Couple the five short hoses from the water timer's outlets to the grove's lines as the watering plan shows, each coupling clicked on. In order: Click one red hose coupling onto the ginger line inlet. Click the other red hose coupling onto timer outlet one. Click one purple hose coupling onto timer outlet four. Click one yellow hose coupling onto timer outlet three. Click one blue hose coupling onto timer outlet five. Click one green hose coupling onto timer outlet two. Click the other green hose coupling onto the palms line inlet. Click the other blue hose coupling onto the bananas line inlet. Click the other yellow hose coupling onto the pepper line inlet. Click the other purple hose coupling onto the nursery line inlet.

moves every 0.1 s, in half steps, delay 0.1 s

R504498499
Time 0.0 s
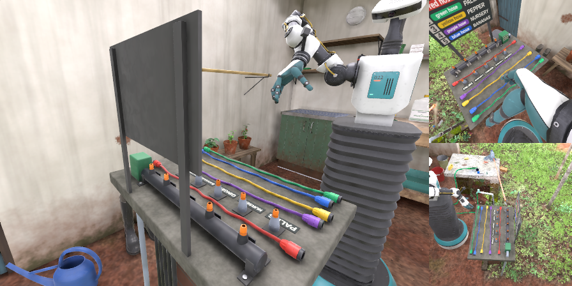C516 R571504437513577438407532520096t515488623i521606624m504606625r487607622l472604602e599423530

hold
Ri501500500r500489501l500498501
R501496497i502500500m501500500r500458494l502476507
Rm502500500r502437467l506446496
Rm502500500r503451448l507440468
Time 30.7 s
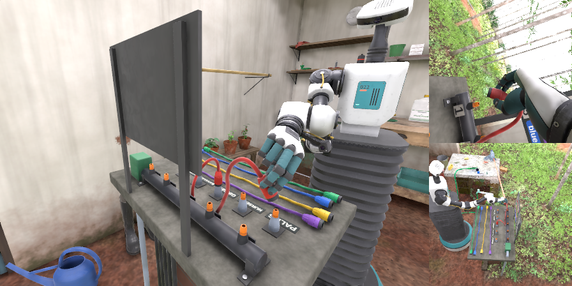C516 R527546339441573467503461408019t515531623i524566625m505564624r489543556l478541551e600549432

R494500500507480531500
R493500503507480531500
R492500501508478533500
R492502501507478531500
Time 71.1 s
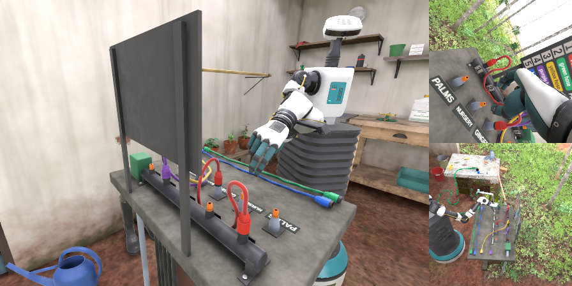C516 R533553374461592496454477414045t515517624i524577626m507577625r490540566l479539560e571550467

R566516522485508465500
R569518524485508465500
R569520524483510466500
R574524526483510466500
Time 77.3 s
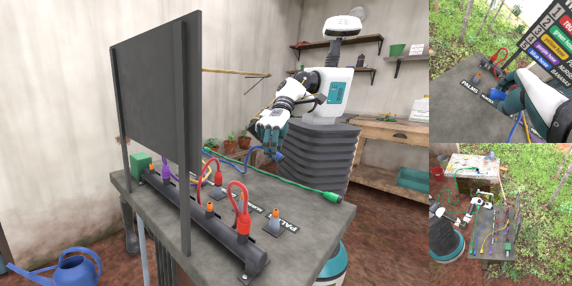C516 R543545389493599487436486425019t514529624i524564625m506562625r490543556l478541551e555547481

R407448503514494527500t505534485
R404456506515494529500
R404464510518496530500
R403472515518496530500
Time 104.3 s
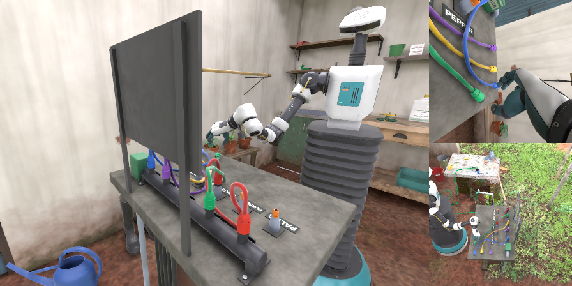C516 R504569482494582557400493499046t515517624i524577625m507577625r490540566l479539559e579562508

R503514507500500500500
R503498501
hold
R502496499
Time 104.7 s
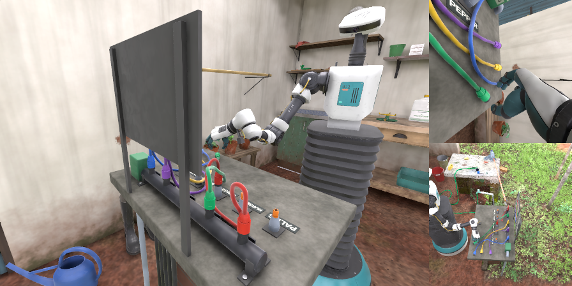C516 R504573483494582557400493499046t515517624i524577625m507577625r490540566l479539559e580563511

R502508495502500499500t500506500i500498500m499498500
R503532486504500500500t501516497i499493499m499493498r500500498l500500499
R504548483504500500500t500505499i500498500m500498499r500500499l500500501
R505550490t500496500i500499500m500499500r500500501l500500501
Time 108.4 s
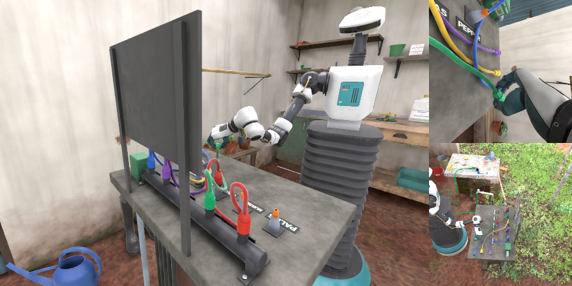C516 R505568472494582557400494499019t515529624i525561626m506565624r490542556l478542551e581561498

R529450417462494495500t504523492i496484494m500492497
R528450419462496495500
R526452422462496495500
R528454419461494493500
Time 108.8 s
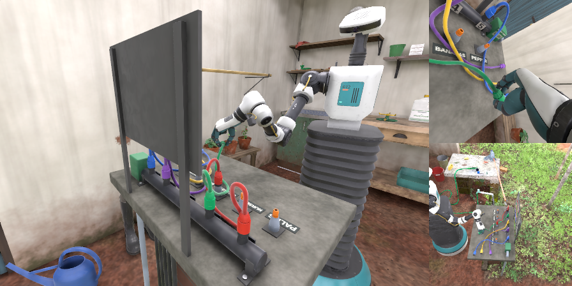C516 R510559454496594533400497497019t515530624i525562626m506565624r490543556l478542551e582557488

R528460419462494495500
R528466415462494495500
R528472415462496495500
R528476415462496495500
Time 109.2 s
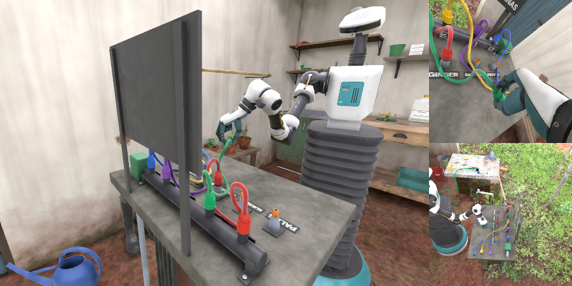C516 R515552436499600506400500493019t515530624i524562626m506565624r490543556l478542551e584553479

R529482412462494495500
R530488410460494496500
R531494407462494495500t504524491i496482493m500491496
R531502407462496495500t504527489i496481492m500489495
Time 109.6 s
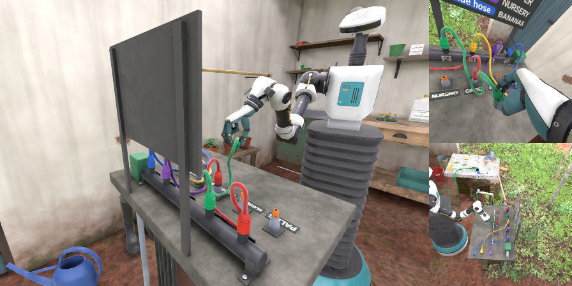C516 R521548417503598480401501489019t515530624i524562626m506565624r490543556l478542551e588551473

R531504405461496493500t504526491i497481493m500490496
R531508405459496494500t504527490m500489496
R530506403460494496500t505531487i496479491m500488495
R533508405462494495500t505532486i495479491m499487494
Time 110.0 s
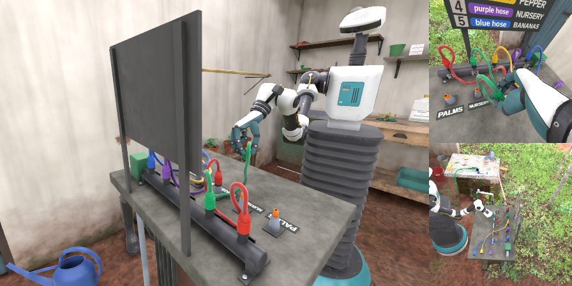C516 R527549396509589454401503486019t515529624i525561626m506565624r490543556l478542551e594551469

R531508405462496495500
R530512403462496495500i497478491
R530516408463496497500
R525526424469496497500
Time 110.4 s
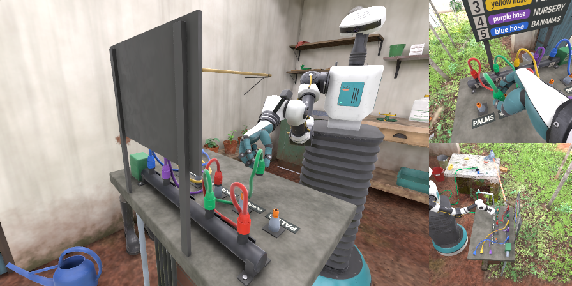C516 R533551375514573433402502481018t515530624i523562626m505564623r490543556l478542551e600551466

R518534446476498498500
R509542462483498500500
R508546471487498499500
R507530485
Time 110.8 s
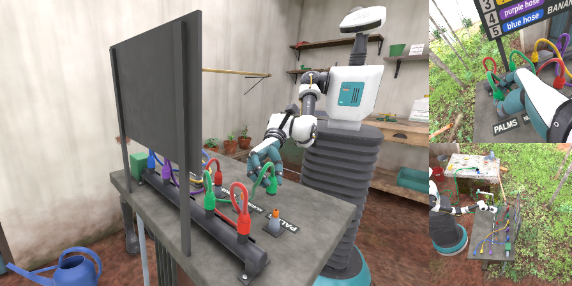C516 R537558362518560422402501479018t515530624i523562626m505565623r490543556l478542551e603551465

R505510496t504529489i497479492m500489496
Rt503522492i498483493m501492497r500501499
Rt503522493
Rt503526491i497483494m500490497
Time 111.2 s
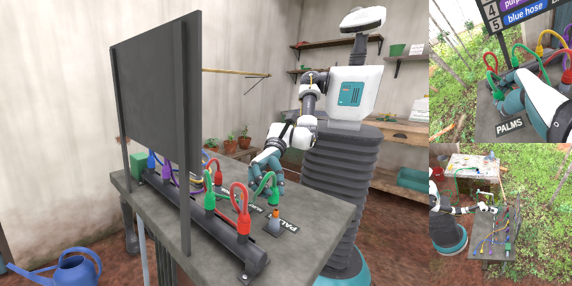C516 R538562359518557420402501478018t515530624i525562626m506565624r490543556l478542551e603551465

Ri496484495
hold
R500496500
hold
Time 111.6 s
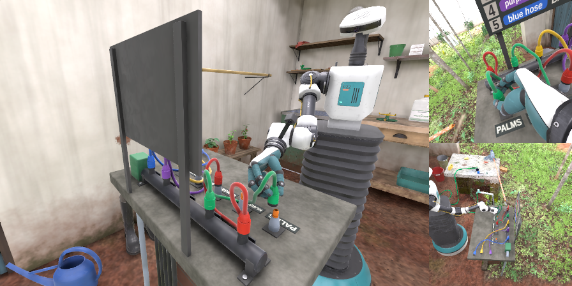C516 R538562359518557420402501478019t514530624i524562626m506565625r490544556l478542551e603551465

hold
hold
R513494495
R521494488501500502500
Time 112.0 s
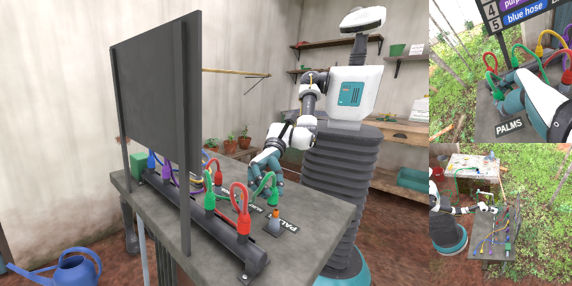C516 R537562359518557420402501478019t514530624i524562626m506565625r490544556l478542551e603551465

hold
R507496497
R503496501
hold
hold
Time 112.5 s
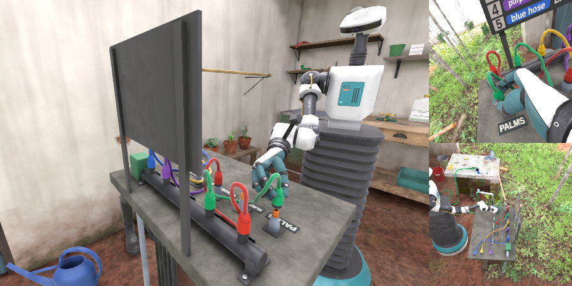C516 R540562358518557420402500478019t514530624i524562626m506565625r490544556l478542551e605551464

R504504500
R504510500502500499500
R503516501
R502514499
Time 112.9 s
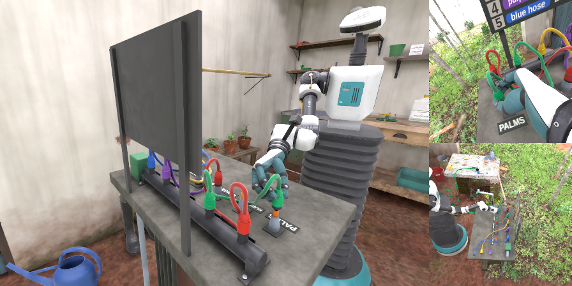C516 R540563358518558420402501478019t514530624i524562626m506565625r490544556l478542551e605551464

R503514501
R503512501
hold
R503502501t504528489i497481493m500487495
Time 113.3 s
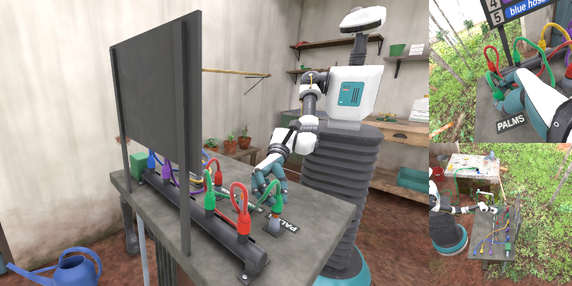C516 R540566358518558420402501478019t514530624i524562626m506565625r490544556l478542551e605551464

Rt504531487i496479492m500486494
Rt504528489i496481493m499488495
Rt504531487i495480492m499486494
R503506501501500502500t505536484i495477491m499484493
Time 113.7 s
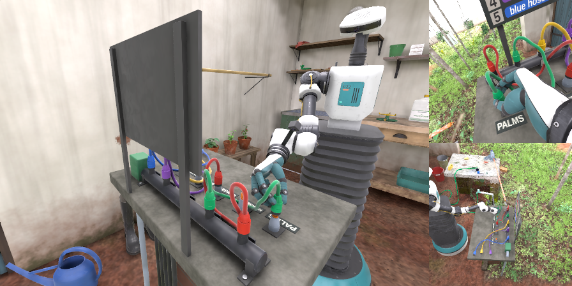C516 R540567358518558420402501478018t514530624i525561626m506565625r490544556l478542551e605551464

R505516502500500506500
R508526504500500511500
R510536505500500513500
R511542507499500513500
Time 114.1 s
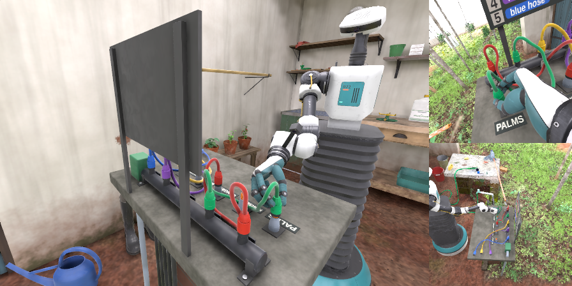C516 R540568358515557420402496478018t515531624i522563627m505565625r490544556l478542551e606552465

R513550506500500513500
R513552506503500509500
hold
hold
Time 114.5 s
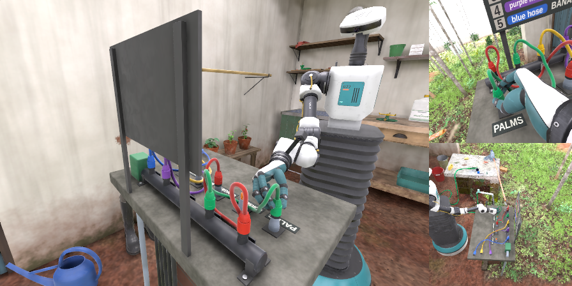C516 R540570358509555417404484479018t518532624i523565627m505565625r490544556l478542551e608554466

hold
R505528502509500490500
R504512500510500486500
R502496499511500483500
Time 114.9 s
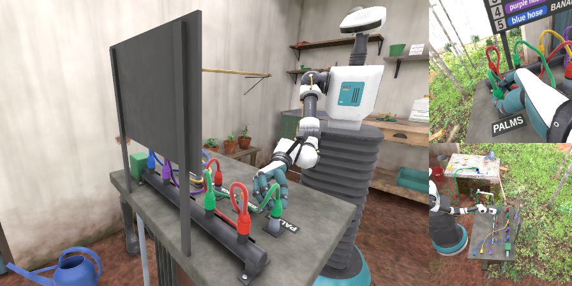C516 R541570358509555417403484479018t518533624i523565627m505566625r490544556l478542551e608554466

R502486499509500484500
R502484499
R504486500500500496500
Rt506535483m500483493
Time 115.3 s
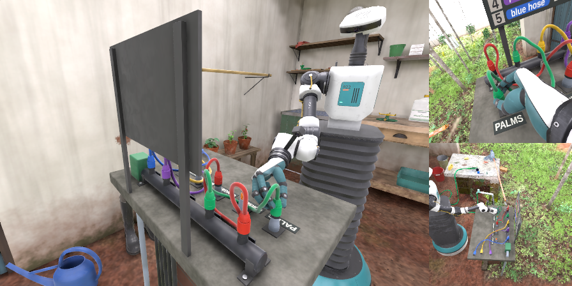C516 R540569358514559420402494479018t515531624i522564627m505565625r490544556l478542551e607553465

hold
hold
R503494503t503519494i500487496m501491497
R503498503t500499500i500499500m501500500
Rt500498500i499502500m500502500
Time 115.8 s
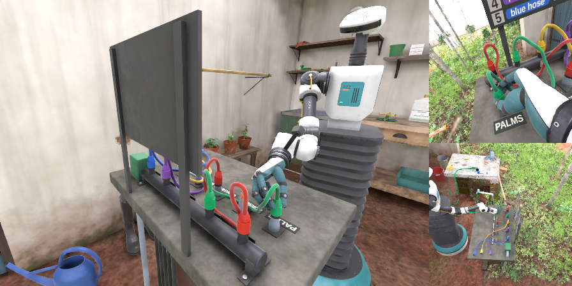C516 R540569358514558420402495479019t515531624i523564627m505566625r490544556l478542551e607553465

R504498500t500496500i498504500m499504500
Rt500491499i499511498m500509499r500499502l500499501
Rt500492500i500509497m501509499r500497504l501497503
Rt500496500i502505498m501503500r500499505l500499504
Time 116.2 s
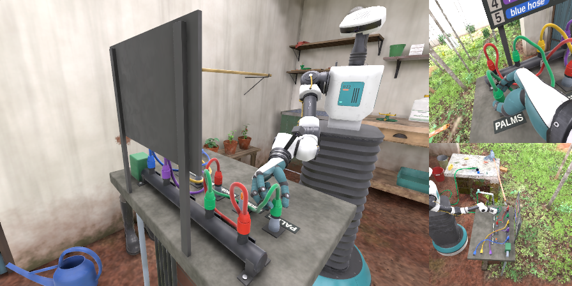C516 R541569358514558420402495479034t514524624i521572626m505574625r490543557l478541551e607553465

Ri502499500m501496501r500499503l500499503
Ri501497500r500499506l501499505
R502494506t501496500i501501500m501501500
R499490520l501500504
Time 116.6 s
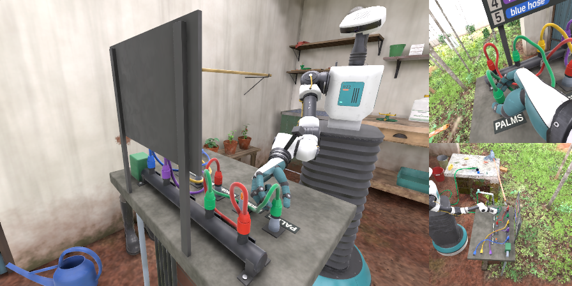C516 R540569358514558420402495479036t514522624i523573625m506572626r490540563l479539557e607553465

R495484538502498499500t500495500i500504500m500505499r500500502
R489470562503498501500m500503500
R483458581505500502500
R477452592515498505500
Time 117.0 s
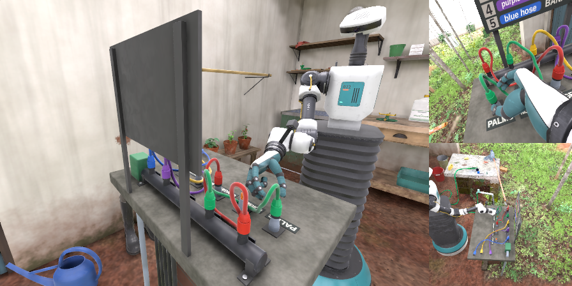C516 R538565367515559421403495478045t515517624i523577625m506577625r490540566l479539560e606557470

R469450595525496510500
R466452592530496512500
R463454591531496514500
R461456591533496515500
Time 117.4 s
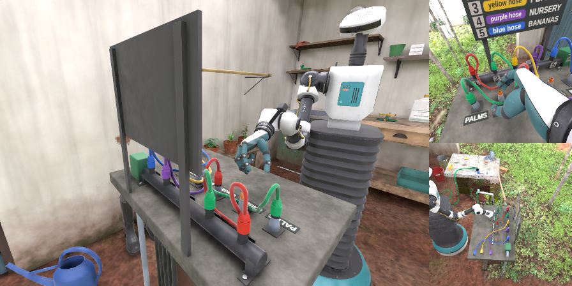C516 R531557387511572432403492475046t515516624i523577625m506577625r490540566l479539560e601561478

R460460594535494515500
R461466596535494515500
R461474596535496515500
R463484595535496515500
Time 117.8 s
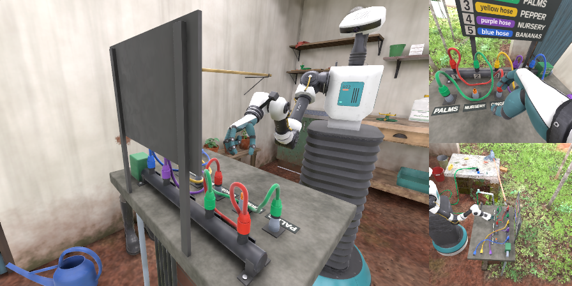C516 R523550407505587451405488470046t515516624i523577625m506577625r490540566l479539560e590560484

R464494592535496515500
R463504591536496516500
R463510591536496516500
R465514588535496515500
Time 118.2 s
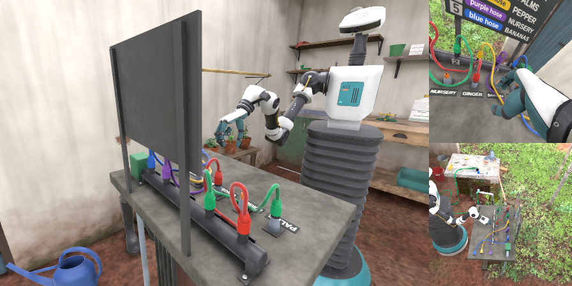C516 R514551427495597474408486464046t515516624i523577625m506577625r490540566l479539560e581558494

R465516588535496515500
R465518590536496516500
R465518588535494515500
R463518591535496515500
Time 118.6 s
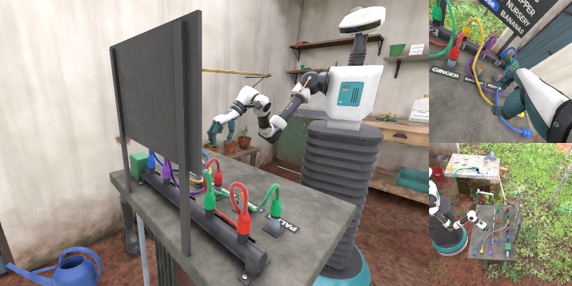C516 R505555446485599499411486457046t515516624i523577625m506577625r490540566l479539560e575558506

R465518590533496515500
R465522590534496517500
R463524591533496515500
R462526593533496513500
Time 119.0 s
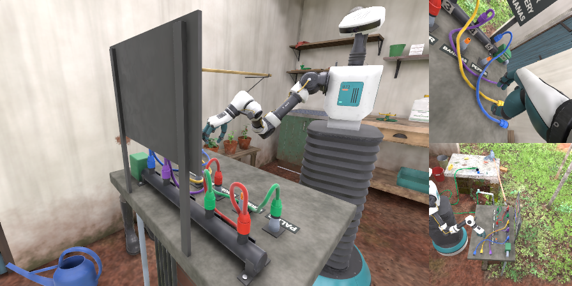C516 R497560466474594522414487451046t515516624i523577625m506577625r490540566l479539560e571556523

R463528595533496513500
R465534594528496513500
R464536592526498512500
R464538592526498512500
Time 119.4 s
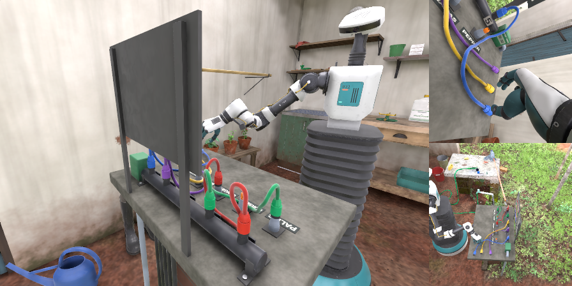C516 R488567486465584540416491446046t515516624i523577625m506577625r490540566l479539560e568549542

R465536584523496511500
R479522553
R494506519505500502500
hold
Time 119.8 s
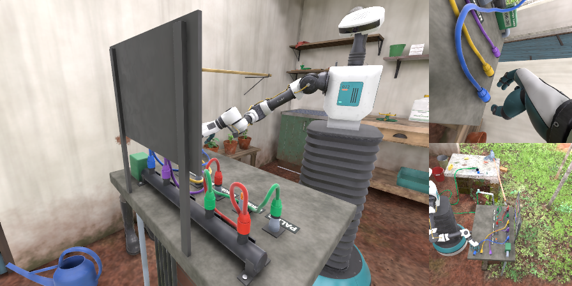C516 R482573500459577550418493444046t515516624i523577625m506577625r490540566l479539560e566539557

hold
hold
hold
R498520501492500495500t500501500
R497544499486502490500t501509499i500497500m500496499r500500499l500500499
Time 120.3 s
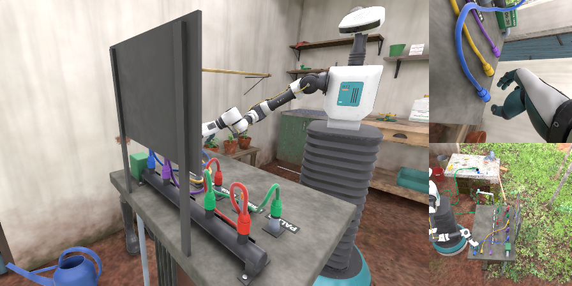C516 R482573500460576551417493444046t515516624i523577625m506577625r490540566l479539560e566540556

R497554499489502493500t500503500m500496500r500500499l500500499
R501546497495500498500t501509499i500496500m500495499r500500499l500500499
R504524499t500502501i500496500m500496500r500500501l500500501
R504506500t500502501i500496500m500496500r500500501l500500501
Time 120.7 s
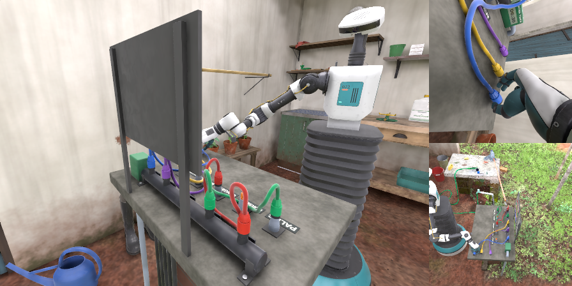C516 R481583500464581545416493445036t515522624i523574625m506573625r490540565l479539559e569544555

Rt499502501i500496500m500496501
Rt500503500i500495500m500496500
R503498501t500503500m500497500
Rt500505500i501495500m500495500
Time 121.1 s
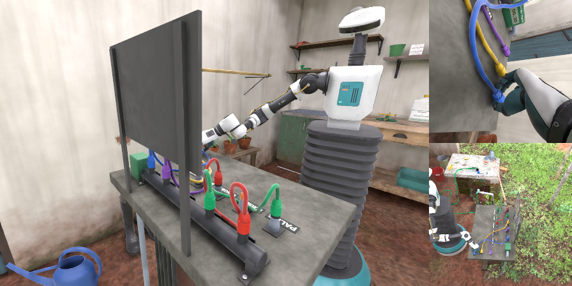C516 R482584500463581545417493445028t515526625i523570625m506568625r490540566l479539560e570545555

Ri501495500
Rt500499500i500494500m500501500
Rt500499499i500493499m500501499
Ri500493499
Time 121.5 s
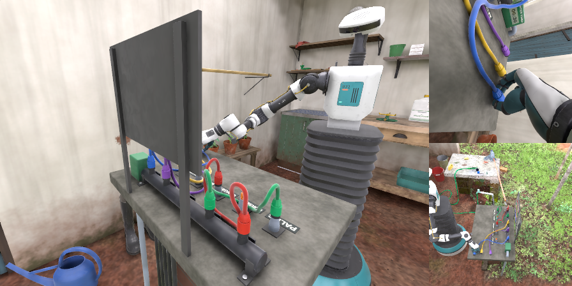C516 R482584500463581545417493445024t515527625i524567626m506566626r490540566l479539560e569545555

Rt500506499i500496499m500498499
Rt502520495i499491497m500491497r500500498l500500498
Rt503532488i498485494m499485494r500500497l501500497
Rt504535485i497480493m499483493r500500497
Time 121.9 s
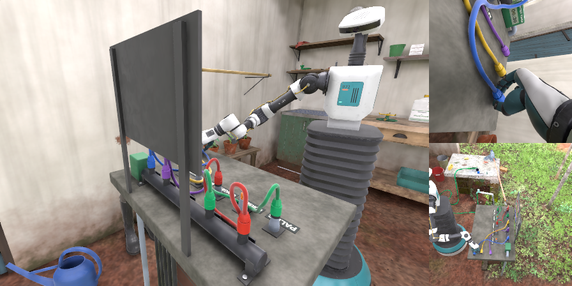C516 R482584500463581545417493445021t515529624i524565626m506566625r490540566l478539559e569545555

Ri497480493r500500497l501501497
R504486500r500500497
R506462498r500500497l500500498
R511434485t503530487i497482493m499485493r500500497l500500498
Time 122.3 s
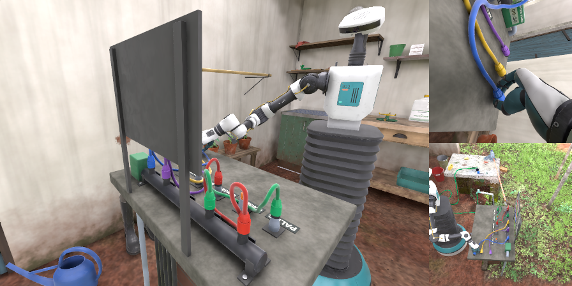C516 R482583500464581545417493445019t515531624i524564626m506565625r490540562l479540556e569544555

R520420469t502523491i498486495m500488495l500500498
R522432468r500501497l500501498
R514462480l500501498
hold
